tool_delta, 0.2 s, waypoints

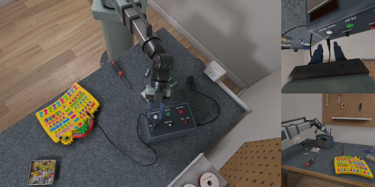R 90 686 171, -8 65 -76, 100 2 -8, 36. Camera 900, 4 93 36, 100 -5 0

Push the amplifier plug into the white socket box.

R518516441501500501526
